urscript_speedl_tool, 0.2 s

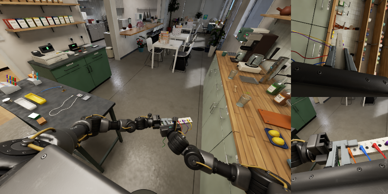R 132 569 397, -9 45 89, 99 -6 13, 9. L 170 604 428, 100 -2 8, -2 -100 -1, 20. Head 24 41. Camera 726, 0 66 75, 100 0 0

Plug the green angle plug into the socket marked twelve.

speedl(in_tool([0.000, 0.000, 0.000, 0.00, 0.00, 0.00]), a=5) # right
rq_move(232) # right
speedl(in_tool([0.000, 0.000, 0.000, 0.00, 0.00, 0.00]), a=5) # left
rq_move(255) # left
set_head([0.00, 0.00])
